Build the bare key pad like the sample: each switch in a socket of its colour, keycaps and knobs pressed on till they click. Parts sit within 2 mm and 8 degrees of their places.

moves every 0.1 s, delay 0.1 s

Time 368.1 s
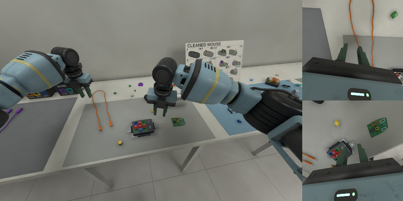C543 R516599330499600501599501485030e585555295 L414598361500600500600500500030e398550285 E500543

R558500505499497500500
R558500506499497500500
R559500506500497499500e540496479
R559500505500497499500e537495478
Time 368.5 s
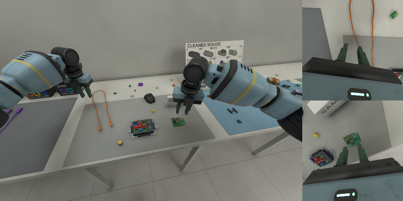C543 R538598332499600501599501489030e605555288 L414598361500600500600500500030e398550285 E500543

R559500506500497500500e533498477
R558500506500497500500e529496478
R558501506500497499500
R555500505500497499500
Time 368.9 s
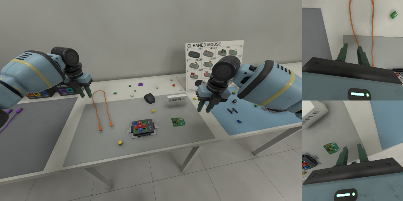C543 R564598335499600500600501494030e619553278 L414598361500600500600500500030e398550285 E500543

R548499505500497500500
R539501504500497500500
R530501503500498499500
R518500502
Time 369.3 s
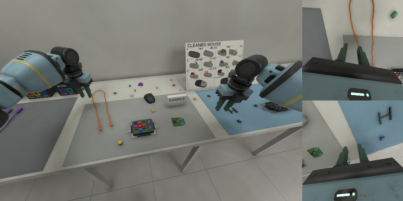C543 R589598337499600500600501499030e627552270 L414598361500600500600500500030e398550285 E500543

R507499501
R501500500500499500500
hold
hold
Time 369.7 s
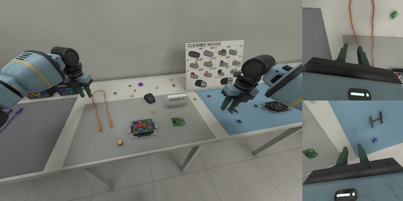C543 R594598338500600500600500501030e629552269 L414598361500600500600500500030e398550285 E500543

hold
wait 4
B503501495
B513503481
B525505463
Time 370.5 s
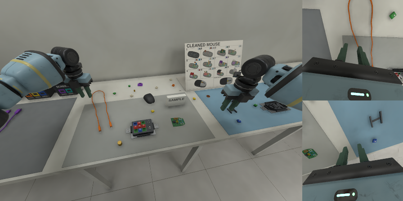C543 R593598338500600500600500501030e628552270 L414598361500600501600500500030e397550285 E500543

B534506450
B535506448
R500500501 B531505455
B520503471
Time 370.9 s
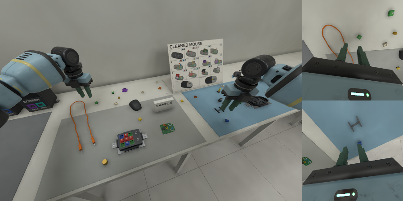C543 R594599338500600500600500501030e628552269 L414598360500600500600500500030e397549281 E500543

B507501489
hold
hold
R500500499
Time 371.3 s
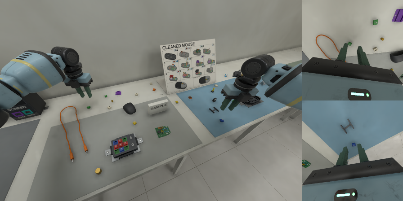C543 R593598338500600500600500501030e628552270 L414598361499600500600500500030e398550286 E500543

hold
hold
hold
hold
